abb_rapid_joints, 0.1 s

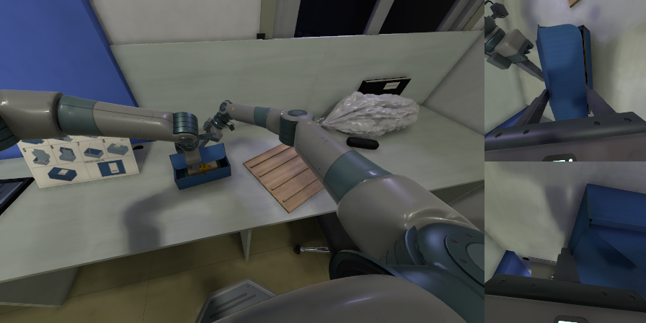R joints 78 18 -91 47 -51 62 -76, 782 -21 63, -1 71 -71, -100 -1 0, 0. L joints 103 13 -112 106 67 -72 10, 651 -3 132, 48 2 -88, -88 0 -48, 84. Torso joints 635. Base. Head -20 46. Camera 130 -29 612, 65 -24 -72, -34 -94 0
T_ROB_R: MoveAbsJ [78.2,17.8,-90.5,47.2,-51.4,61.8,-76.2], vmax, fine, tool0;
T_ROB_R: g_MoveTo 0.0;
T_ROB_L: MoveAbsJ [102.5,13.0,-112.0,105.7,67.0,-72.1,10.0], vmax, fine, tool0;
T_ROB_L: g_MoveTo 83.7;
Set_torso [635.2];
Set_base [0.0,0.0,0.0];
Set_head [-20.1,45.9];

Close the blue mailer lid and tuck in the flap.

T_ROB_R: MoveAbsJ [78.2,17.9,-90.5,47.3,-51.4,61.7,-76.2], vmax, fine, tool0;
T_ROB_L: MoveAbsJ [99.9,13.2,-104.2,90.3,94.1,-76.8,-13.3], vmax, fine, tool0;
T_ROB_L: g_MoveTo 97.6;
Set_base [0.1,-0.2,0.0];
